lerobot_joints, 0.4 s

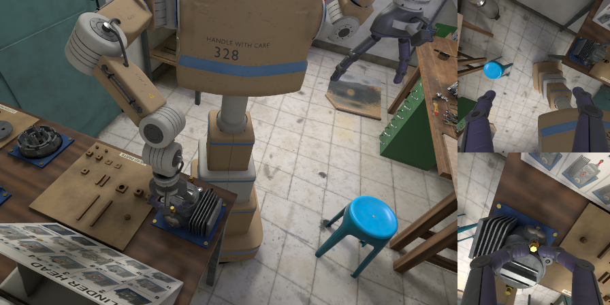R joints 100 18 -127 82 -55 15 -112, 438 -217 100, -1 4 -100, -4 -100 -4, 13, tips 0 -15 130, 0 14 131. L joints 164 10 -140 92 -66 70 -117, 345 220 485, 0 0 -100, 0 -100 0, 126, tips 0 75 146, 0 -74 147. Torso joints 631. Base. Camera 841 -165 790, -66 14 -74, 9 99 10
{"right_j1.pos": 99.7, "right_j2.pos": 18.0, "right_j3.pos": -127.4, "right_j4.pos": 82.3, "right_j5.pos": -55.0, "right_j6.pos": 14.5, "right_j7.pos": -112.2, "right_grip.pos": 10, "right_thumb_x.pos": 0.0, "right_thumb_y.pos": -14.9, "right_thumb_z.pos": 129.9, "right_index_x.pos": 0.0, "right_index_y.pos": 14.3, "right_index_z.pos": 131.0, "left_j1.pos": 164.0, "left_j2.pos": 10.1, "left_j3.pos": -139.9, "left_j4.pos": 92.2, "left_j5.pos": -65.6, "left_j6.pos": 70.1, "left_j7.pos": -116.6, "left_grip.pos": 100, "left_thumb_x.pos": 0.0, "left_thumb_y.pos": 74.5, "left_thumb_z.pos": 146.0, "left_index_x.pos": 0.0, "left_index_y.pos": -74.1, "left_index_z.pos": 146.5, "t1.pos": 630.9, "forward.pos": 0.0, "left.pos": 0.0, "turn_left.pos": 0.0}

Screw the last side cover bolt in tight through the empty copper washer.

{"right_j1.pos": 98.8, "right_j2.pos": 18.0, "right_j3.pos": -126.1, "right_j4.pos": 81.1, "right_j5.pos": -56.5, "right_j6.pos": 14.7, "right_j7.pos": -124.4, "right_grip.pos": 10, "right_thumb_x.pos": 0.0, "right_thumb_y.pos": -15.0, "right_thumb_z.pos": 129.8, "right_index_x.pos": 0.0, "right_index_y.pos": 14.6, "right_index_z.pos": 131.1, "left_j1.pos": 163.9, "left_j2.pos": 10.3, "left_j3.pos": -139.7, "left_j4.pos": 92.3, "left_j5.pos": -65.6, "left_j6.pos": 69.9, "left_j7.pos": -116.5, "left_grip.pos": 100, "left_thumb_x.pos": 0.0, "left_thumb_y.pos": 74.6, "left_thumb_z.pos": 146.0, "left_index_x.pos": 0.0, "left_index_y.pos": -74.1, "left_index_z.pos": 146.5, "t1.pos": 631.6, "forward.pos": 0.0, "left.pos": 0.0, "turn_left.pos": 0.0}
